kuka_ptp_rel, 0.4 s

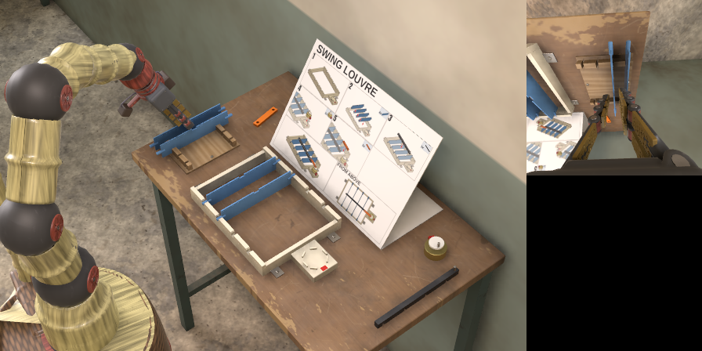R joints -49 -12 42 97 -29 36 63, 450 364 94, 43 6 -90, -13 99 1, 20. Torso joints 62. Base. Camera -43 -1093 1551, 29 61 -74, 88 -47 -4

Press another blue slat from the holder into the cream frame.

PTP_REL {A1 0.39, A2 1.36, A3 0.54, A4 -0.67, A5 -0.42, A6 -0.85, A7 -0.30}
